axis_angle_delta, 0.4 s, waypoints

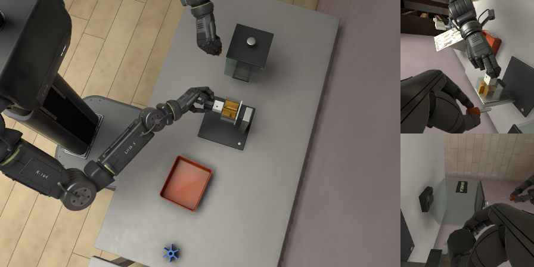R 509 116 150, 82 17 -55, 0 95 30, 33, tips 12 15 105, 20 61 105, 5 60 105, -8 34 48, -18 34 43. L 496 244 274, 64 -1 -77, 1 100 0, 4, tips 13 -27 105, 13 -49 106, 5 -38 54, -8 -35 48, -18 -34 44. Base. Camera 601 -261 1251, -8 24 -97, 95 30 0

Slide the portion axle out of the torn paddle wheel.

right position: -4.6 -0.1 -0.3; rotation: 0.88 -0.48 0.02 2.9; gripper: 1.8; thumb: 0.5 4.2 -1.9; index: -0.2 -2.3 -0.8; middle: -0.1 -2.2 -1.0; ring: 0.0 0.0 0.1; little: 0.0 0.0 0.0
left position: 0.0 0.0 0.0; rotation: 0.93 -0.11 0.36 0.1; gripper: 0.0; thumb: 0.1 -0.9 -0.3; index: 0.1 0.9 -0.3; middle: 0.0 0.0 0.0; ring: 0.0 0.0 0.0; little: 0.0 0.0 0.0
base: 0.0 0.0 0.0
